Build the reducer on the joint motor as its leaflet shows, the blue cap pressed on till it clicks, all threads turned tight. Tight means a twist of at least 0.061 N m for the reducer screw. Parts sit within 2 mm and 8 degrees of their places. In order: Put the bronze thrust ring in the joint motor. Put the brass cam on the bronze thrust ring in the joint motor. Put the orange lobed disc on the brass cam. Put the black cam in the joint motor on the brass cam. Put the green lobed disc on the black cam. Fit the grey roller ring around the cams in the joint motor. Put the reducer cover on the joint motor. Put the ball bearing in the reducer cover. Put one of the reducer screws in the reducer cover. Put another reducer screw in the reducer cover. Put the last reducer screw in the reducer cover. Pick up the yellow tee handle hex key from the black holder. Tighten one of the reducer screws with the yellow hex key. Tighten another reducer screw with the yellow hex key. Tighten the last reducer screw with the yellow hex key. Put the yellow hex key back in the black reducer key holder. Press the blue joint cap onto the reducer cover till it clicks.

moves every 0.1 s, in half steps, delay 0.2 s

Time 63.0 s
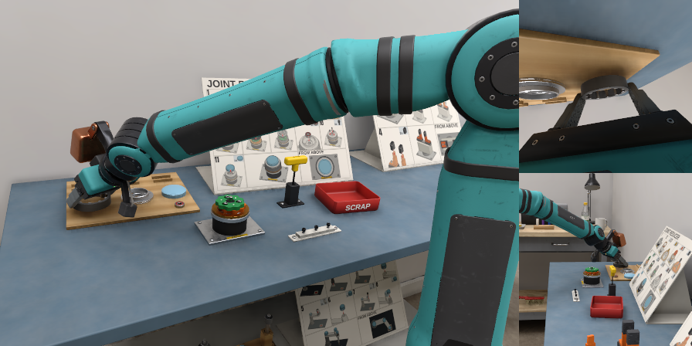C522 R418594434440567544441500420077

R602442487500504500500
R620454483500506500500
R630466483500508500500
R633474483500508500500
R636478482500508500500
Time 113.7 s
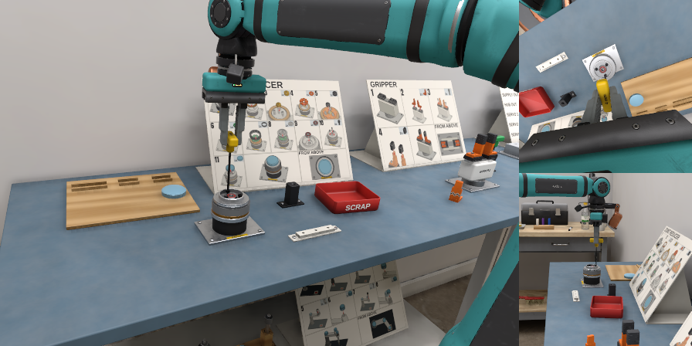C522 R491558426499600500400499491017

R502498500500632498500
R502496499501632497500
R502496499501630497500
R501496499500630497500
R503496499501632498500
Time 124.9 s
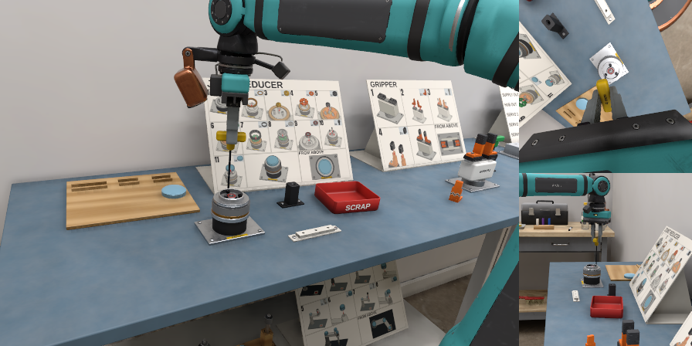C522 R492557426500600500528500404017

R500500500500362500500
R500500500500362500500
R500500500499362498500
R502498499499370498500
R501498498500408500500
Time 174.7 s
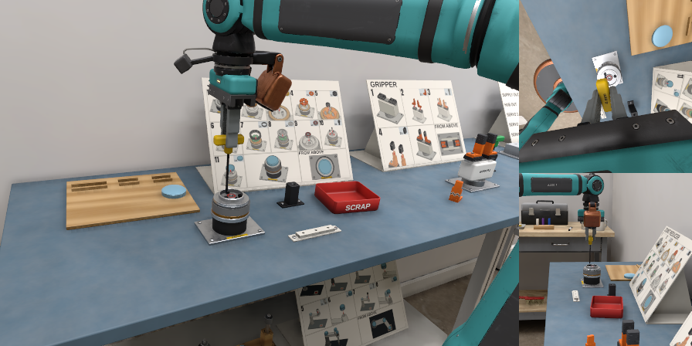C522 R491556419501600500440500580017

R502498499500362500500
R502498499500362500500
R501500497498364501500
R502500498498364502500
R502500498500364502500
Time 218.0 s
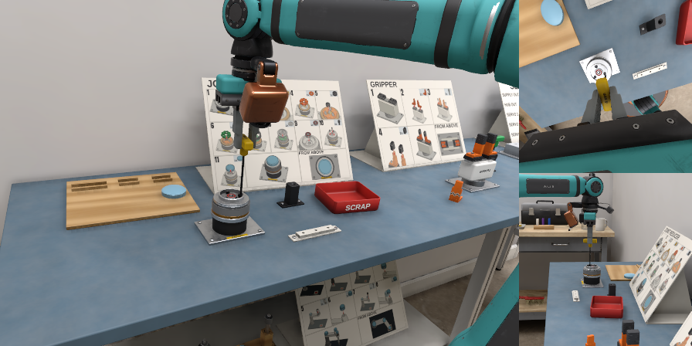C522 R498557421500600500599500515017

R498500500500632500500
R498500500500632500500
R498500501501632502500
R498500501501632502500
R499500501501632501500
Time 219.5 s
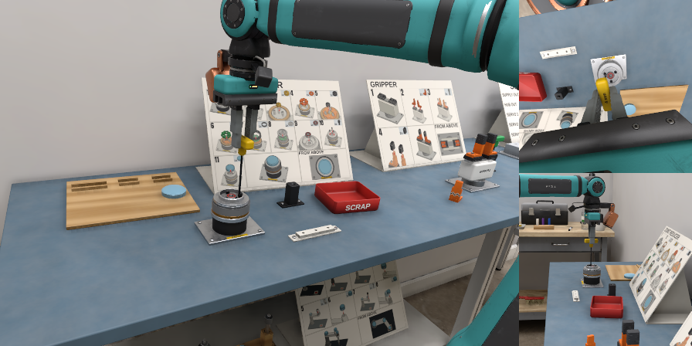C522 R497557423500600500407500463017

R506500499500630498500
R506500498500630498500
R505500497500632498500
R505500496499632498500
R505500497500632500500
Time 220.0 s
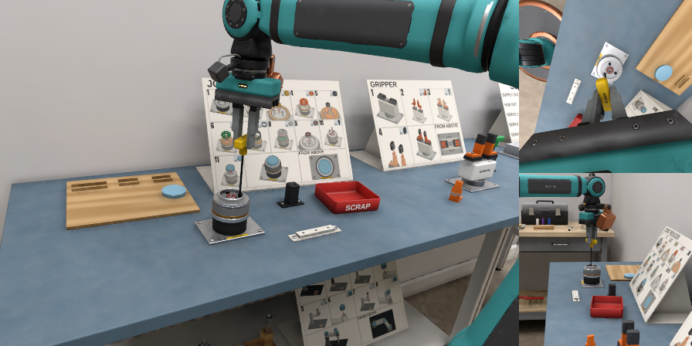C522 R498558423500600500417500555017

R504500496500632500500
R503500495500632500500
R502500494501632498500
R503500495498626500500
R502500494500606500500
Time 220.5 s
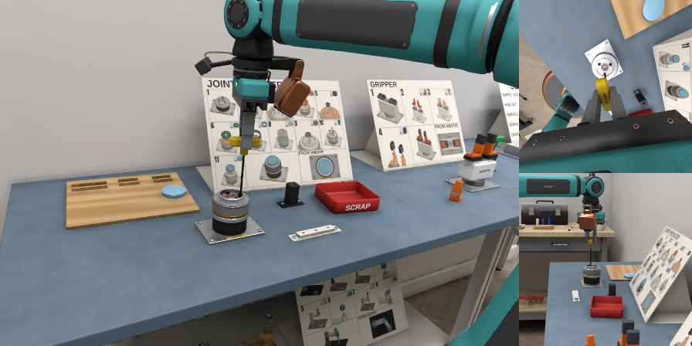C522 R499558423500600501499499600017

R503500495498578500500
R501500497500546500500
hold
hold
R501500497500502500500
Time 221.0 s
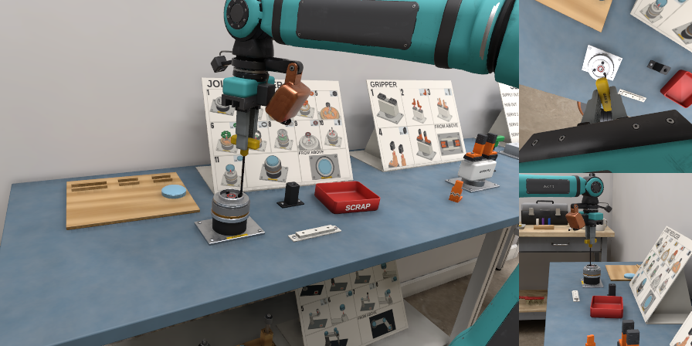C522 R499558422500600500551500586017

hold
hold
hold
R502490499
R502482499
R502480499
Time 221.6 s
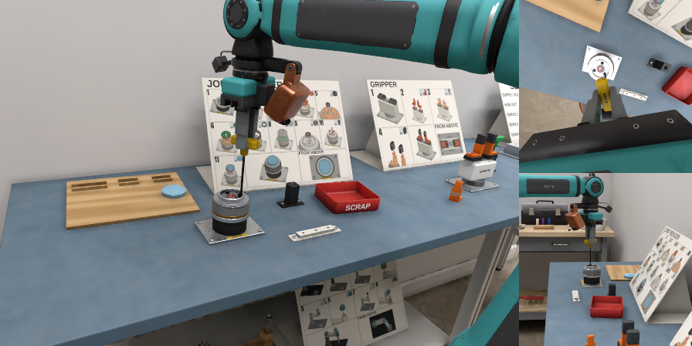C522 R499557422500600500552500585017

R502486499500492500500
R502494499500456500500
R503498501500414500500
R501498502500382500500
R501498502500370500500
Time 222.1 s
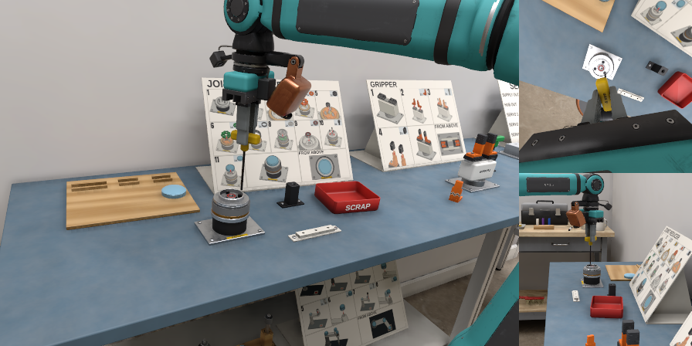C522 R499555422500600500524500597017

R500498502500366500500
R500500502502366500500
R498500501502366500500
R497498501500366500500
R497498500500366500500
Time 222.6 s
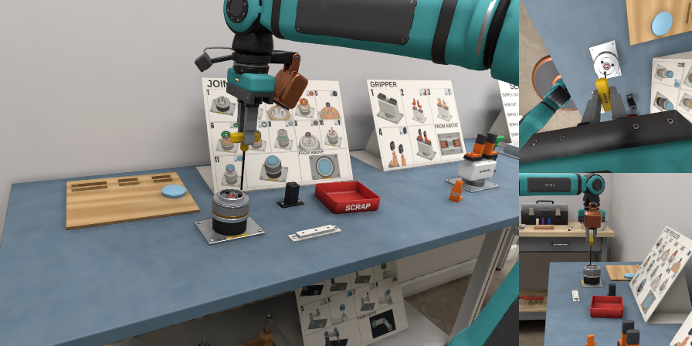C522 R498555423500600500440500580017

R497498500500366500500
R499498498500366500500
R499498496500364500500
R497498496500364502500
R498498496500366502500
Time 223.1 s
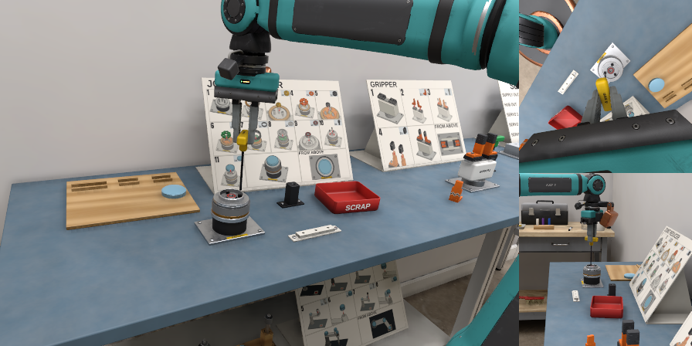C522 R498556423501600500400501494017

R499498496499366502500
R500498496500366500500
R499498494500366500500
R500498494500366500500
R501498495500366500500
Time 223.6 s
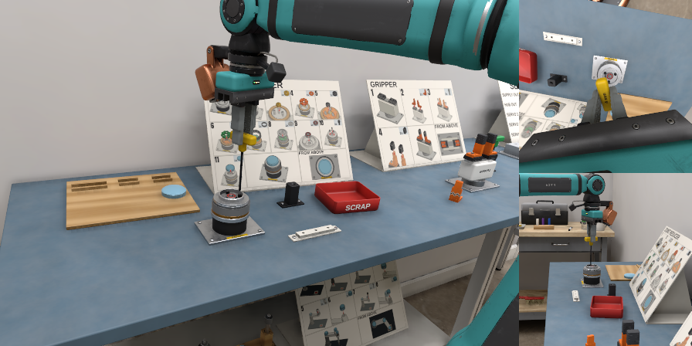C522 R497556422500600500459500409017

R503498495500366500500
R503498496500366500500
R504498496498364500500
R505500495498364499500
R504500496498366499500
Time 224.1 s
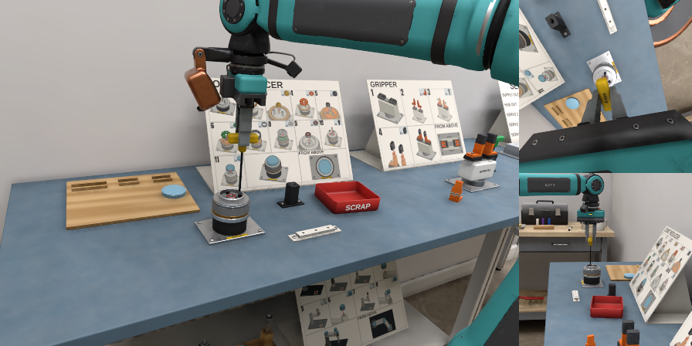C522 R497556422500600500545500411017

R505498497500366500500
R506498498500366500500
R506498499500366500500
R504498501500372500500
R504498500500408500500
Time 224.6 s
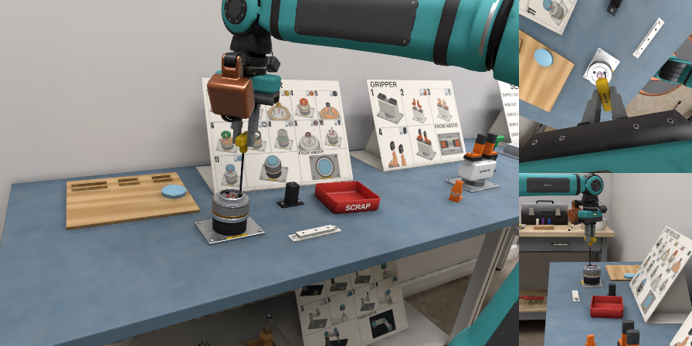C522 R498556421500600500599500489017

hold
hold
hold
R501498498500498500500
hold
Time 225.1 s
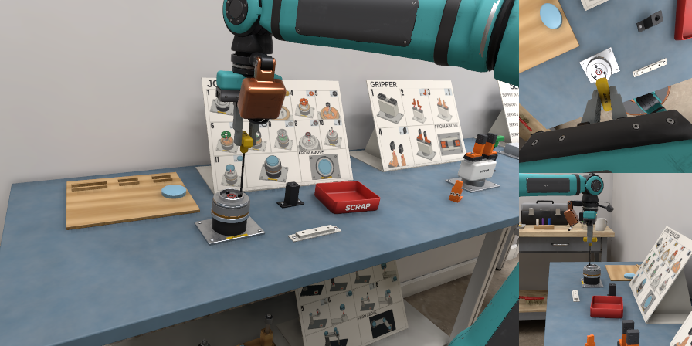C522 R498556421500600500596500529017

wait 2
R502502501
R502504501
R502506501
R502506499
R502506499
R501504498502504501500
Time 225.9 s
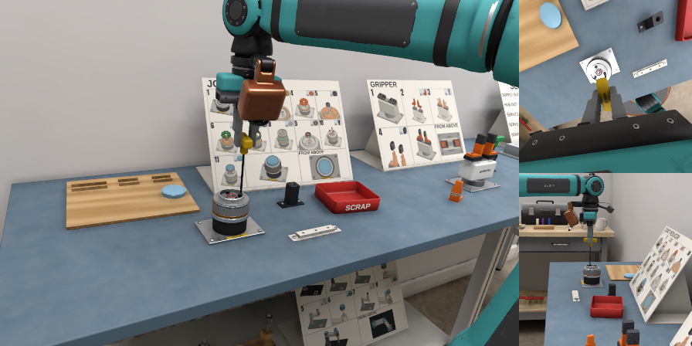C522 R498557422500600500596500529017

R501502498502528501500
R499502498500556500500
R499502498500568500500
R498502498500562500500
R500502498500540500500
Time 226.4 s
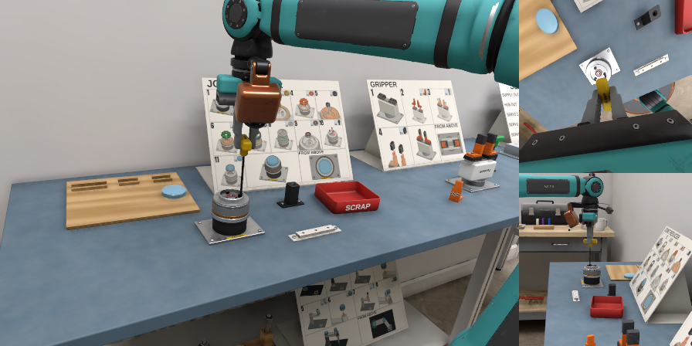C522 R498558422500600500599500511017

hold
hold
hold
hold
R502492498
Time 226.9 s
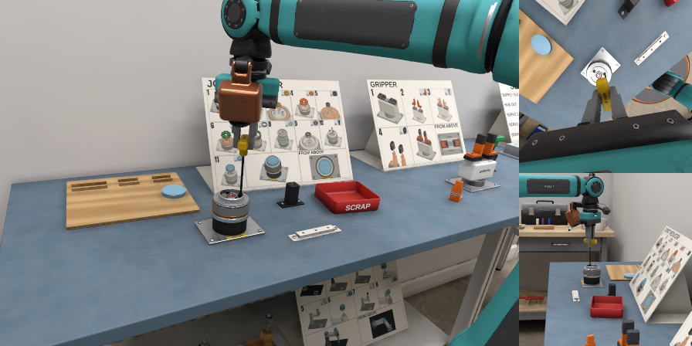C522 R498558421500600500599500488017

R502484498
R502482498
R502486500500498500500
R502494500500478500500
R502500500500454500500
R504502500500438500500
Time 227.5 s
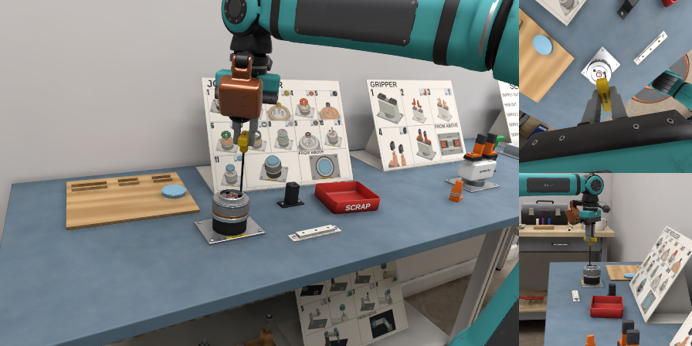C522 R498555422500600500600500491017

R504502500500432500500
R504500500500430500500
R502500498500432500500
R502500499500452500500
hold
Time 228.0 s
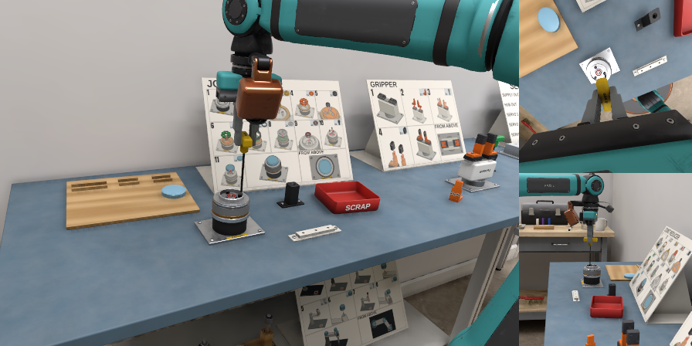C522 R498556422500600500594500534017

hold
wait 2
R501500498
R499502497
R499504497
R501504498
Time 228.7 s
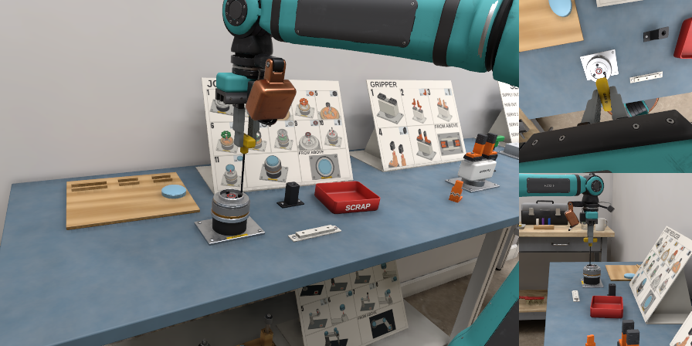C522 R498557422501600500587500548017

R501504498
R501502498502504501500
R501500498502528501500
R501500498500554500500
R501500498500566500500
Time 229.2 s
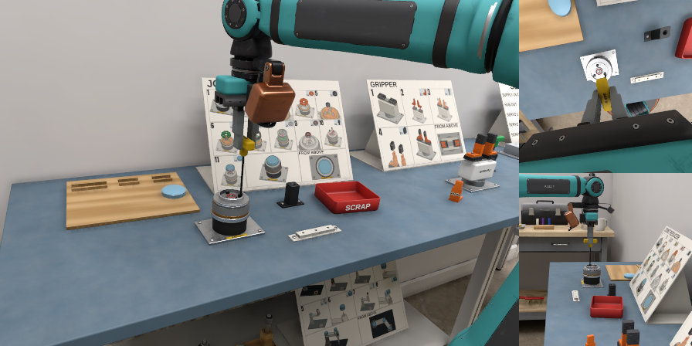C522 R498558422500600500588500547017

R501500498500562500500
R501500498500540500500
hold
hold
R502500498500502500500
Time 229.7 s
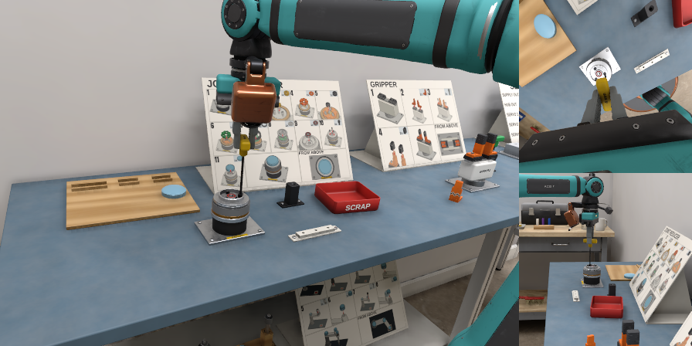C522 R498558422500600500600500510017

hold
hold
R502490498
R502482498
hold
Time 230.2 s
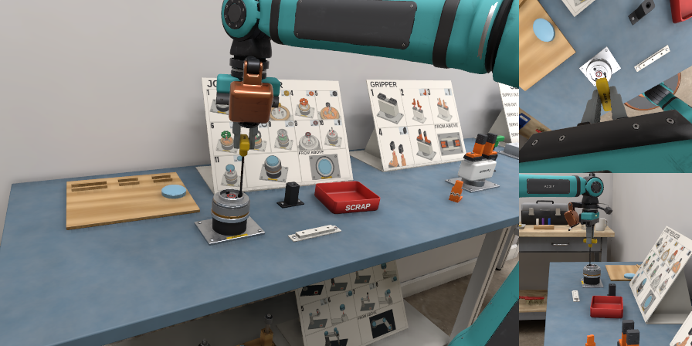C522 R498557421500600500600500509017

R500488498500502500500
R500496498500510500500
R500500498500518500500
R502500498500524500500
R502502498500526502500
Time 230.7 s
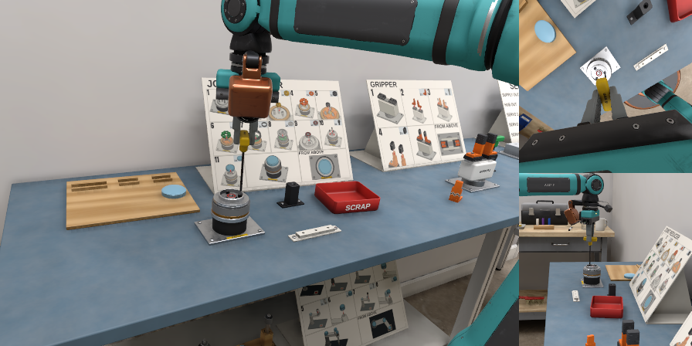C522 R498556421501600500600499504017

R500500500502526502500
R500500500502524500500
R500500498500518500500
hold
hold
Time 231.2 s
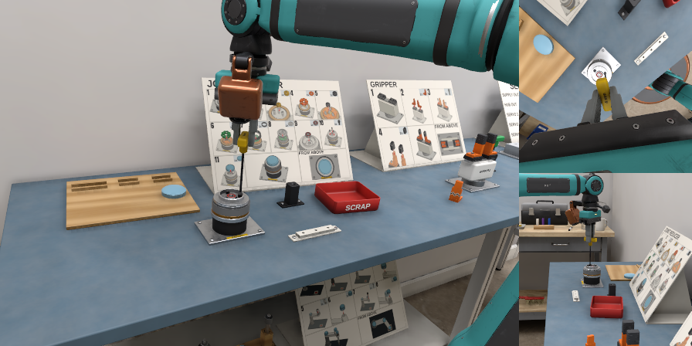C522 R498556421500600500599500486017

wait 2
R502500500
R502502500
R504504499
R502504500
R502504500
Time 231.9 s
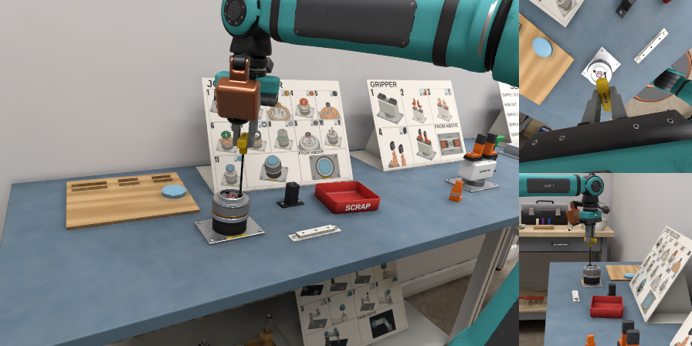C522 R498557422500600500599500485017

R502504500500504500500
R502502498500530500500
R500500498502556500500
R500500498502566500500
R499500498500560500500
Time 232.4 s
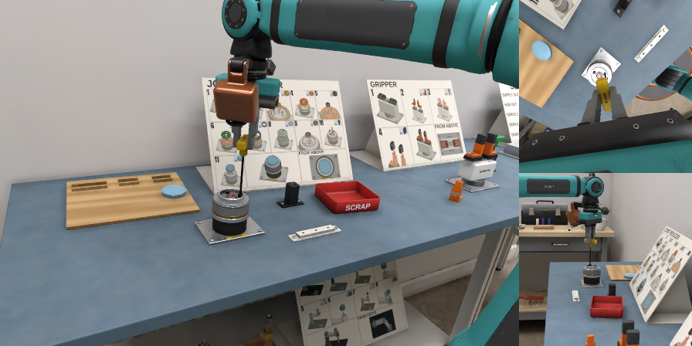C522 R498558422500600500594500466017

R499500498500540500500
R502500499500522500500
hold
R502500499
hold
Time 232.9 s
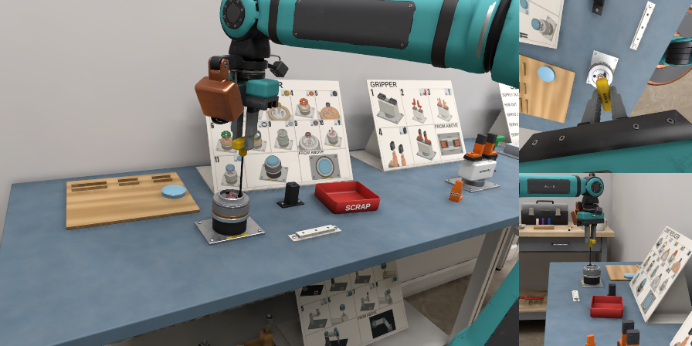C522 R498558422500600500584500446017

hold
R502478499
R502458499
R501458497
R501474497500494500500
R502490499500464500500
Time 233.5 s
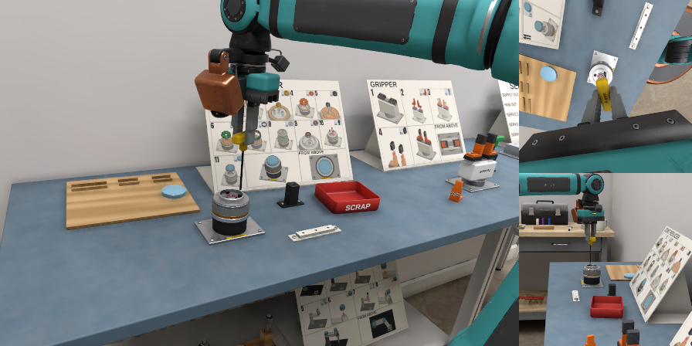C522 R498553422500600500584500445017

R504496500500432500500
R506498499500406500500
R506498498500402500500
R504498499500430500500
hold
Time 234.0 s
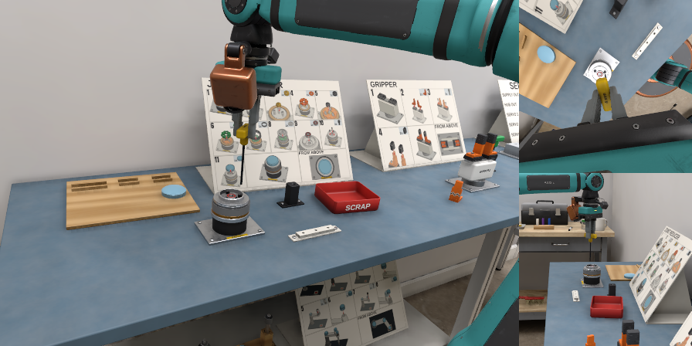C522 R498552422500600500599500489017

R502498498500488500500
hold
hold
hold
R500512500
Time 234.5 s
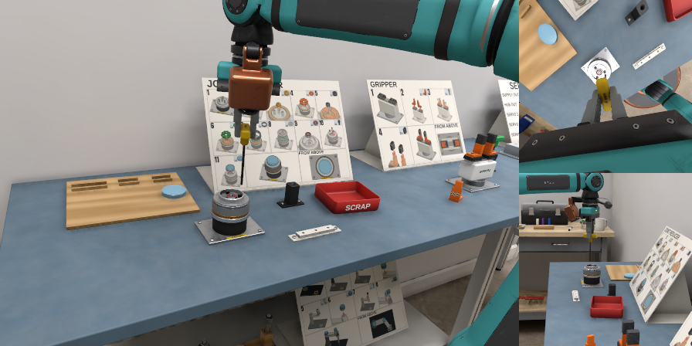C522 R498552421500600500600500505017

R498524500
R498528500
R500520500
R502512498
R502508498
R502506498
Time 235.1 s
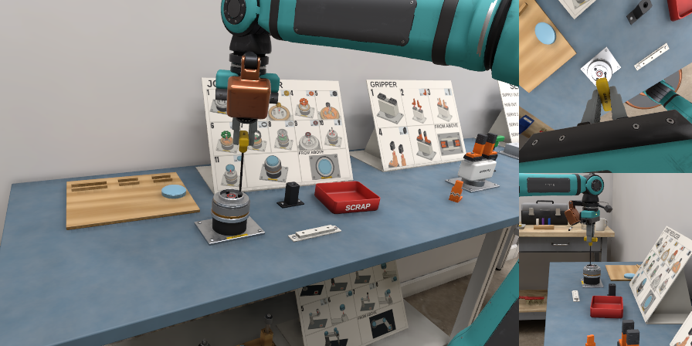C522 R498556422500600500600500505017

R500504500500504500500
R500502500500528500500
R500500498500554500500
R500498498500566500500
R500498498500560500500
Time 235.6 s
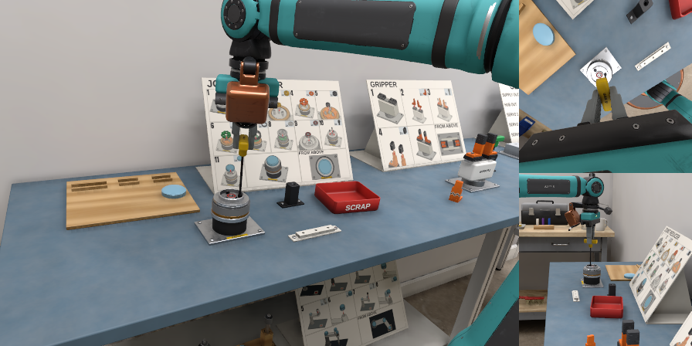C522 R498558422500600500600500497017

R502498498500540500500
hold
hold
hold
hold
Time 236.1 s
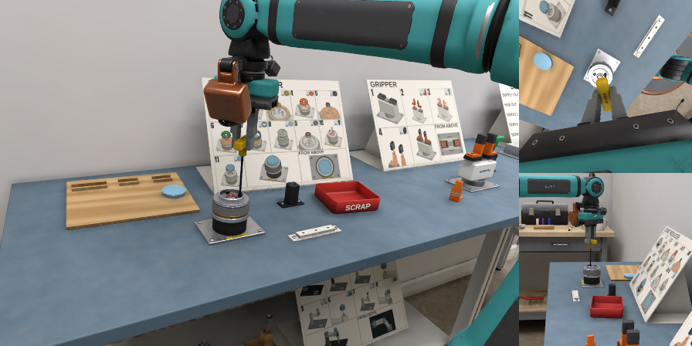C522 R498558422500600500594500465017

R500498500498544501500
R500498500500588500500
R500500500500620500500
R500498500500630500500
R500498500501632501500
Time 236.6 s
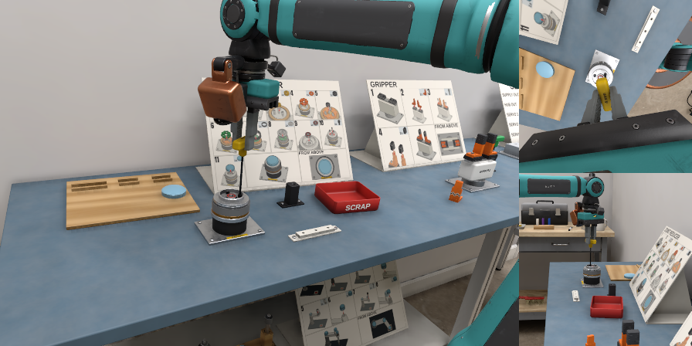C522 R497558422501600500579499438017

R502498501502634501500
R502498501502634501500
R502498500502634500500
R502498500502634500500
R502498500502632500500
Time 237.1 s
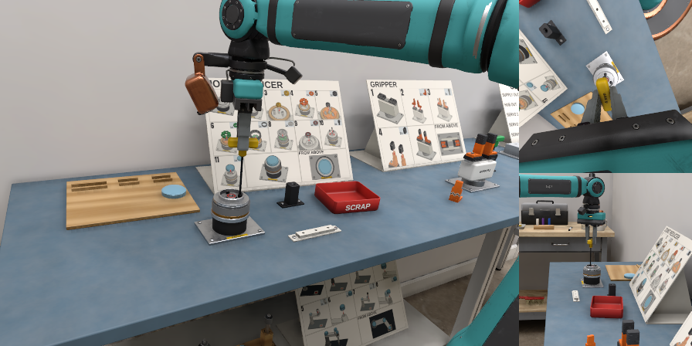C522 R497558422500600500493500400017

R503498501503632501500
R503498501503632501500
R503498500501634501500
R503498500502634501500
R504498500502634501500
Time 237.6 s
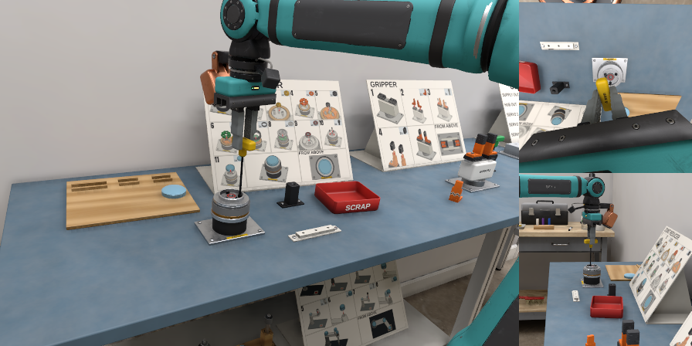C522 R497558423500600500413500450017

R504498499502634500500
R504498498502634500500
R504498497502634500500
R504498499500634500500
R503498498500634500500
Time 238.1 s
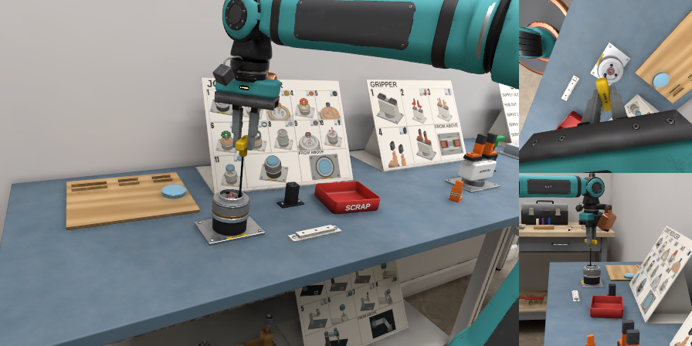C522 R498558423500600500415499553017

R503498497500634500500
R502498497501634498500
R502498496500634500500
R501496496500628500500
R502496498500608500500
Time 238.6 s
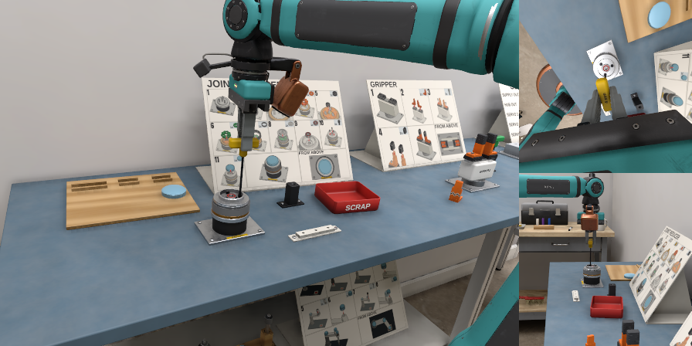C522 R498558422500600501488499599017

R502496498500580500500
R502496499500546500500
R502496499500522500500
hold
hold
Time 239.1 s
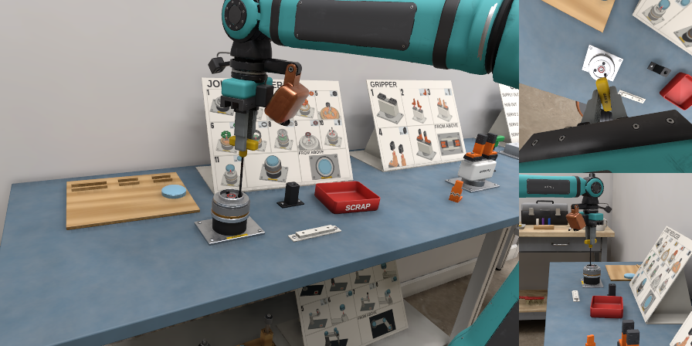C522 R498558422500600500550500587017

hold
R502488499500486500500
R502482499500466500500
R502482499500430500500
R502490499500398500500
